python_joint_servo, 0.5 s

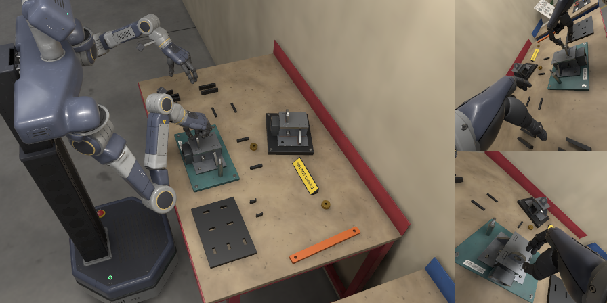R joints 30 37 -61 127 13 -111 42, 413 -102 151, 2 0 -100, 100 4 2, 24, tips 15 26 124, 23 65 125, 6 66 125, -10 41 58, -21 40 53. L joints 75 61 -72 114 84 -72 -20, 436 195 186, 11 -14 -98, -62 77 -18, 96, tips 15 12 123, 24 -105 124, 6 -106 125, -10 -40 66, -22 -39 60. Torso joints 580. Base. Camera 203 -1059 1197, 21 62 -76, 95 -32 0
right.servo_j([0.527, 0.638, -1.073, 2.217, 0.218, -1.932, 0.731])
right.gripper.move(0.024)
right.move_thumb(0.015, 0.026, 0.124)
right.move_index(0.023, 0.065, 0.125)
right.move_middle(0.006, 0.066, 0.125)
right.move_ring(-0.010, 0.041, 0.058)
right.move_little(-0.021, 0.040, 0.053)
left.servo_j([1.301, 1.060, -1.249, 1.994, 1.472, -1.261, -0.353])
left.gripper.move(0.096)
left.move_thumb(0.015, 0.012, 0.123)
left.move_index(0.024, -0.105, 0.124)
left.move_middle(0.006, -0.106, 0.125)
left.move_ring(-0.010, -0.040, 0.066)
left.move_little(-0.022, -0.039, 0.060)
torso.move(0.580)
base.move(0.000, 0.000, 0.000)

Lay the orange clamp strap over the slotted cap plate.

right.servo_j([0.950, 0.650, -0.870, 2.150, 0.902, -1.681, -0.072])
right.gripper.move(0.042)
right.move_thumb(0.015, 0.018, 0.124)
right.move_index(0.024, 0.075, 0.125)
right.move_middle(0.006, 0.075, 0.125)
right.move_ring(-0.011, 0.042, 0.064)
right.move_little(-0.021, 0.039, 0.060)
left.servo_j([1.312, 1.061, -1.244, 1.986, 1.474, -1.267, -0.356])
left.move_ring(-0.010, -0.040, 0.065)
left.move_little(-0.021, -0.039, 0.060)
